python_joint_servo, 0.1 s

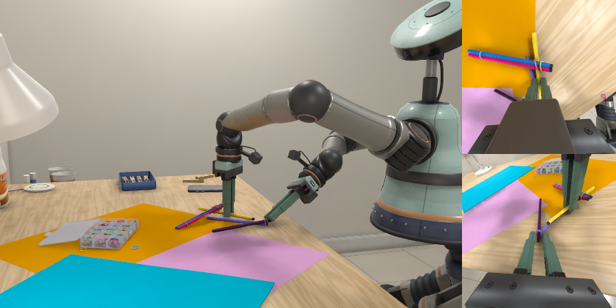R joints 79 -19 -96 86 -149 51 84, 344 334 23, 39 75 -53, 74 -60 -30, 16. L joints -47 127 37 94 114 -72 26, 457 357 24, 1 0 -100, 1 -100 0, 7. Torso joints 127. Camera -229 1531 417, 49 -85 -17, -87 -50 0
right.servo_j([1.387, -0.339, -1.668, 1.505, -2.599, 0.884, 1.467])
right.gripper.move(0.016)
left.servo_j([-0.827, 2.222, 0.638, 1.634, 1.993, -1.262, 0.457])
left.gripper.move(0.007)
torso.move(0.127)

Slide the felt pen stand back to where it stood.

right.servo_j([1.385, -0.341, -1.669, 1.498, -2.599, 0.879, 1.465])
left.servo_j([-0.820, 2.210, 0.631, 1.635, 1.990, -1.257, 0.481])
left.gripper.move(0.000)
